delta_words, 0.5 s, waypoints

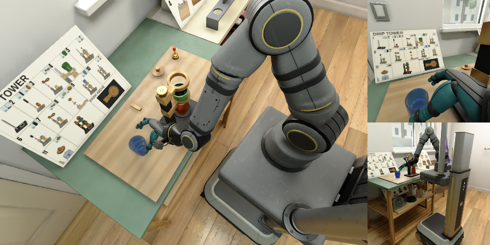R -182 617 246, -69 67 -27, -35 0 94, 80, tips 12 -7 104, 18 85 105, 4 86 105. Base. Camera 1486, -7 90 43, 100 8 0

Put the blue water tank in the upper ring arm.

R left 23 down 34 near 8 tipaway 0t500500500i500500500m500500500 B500500500
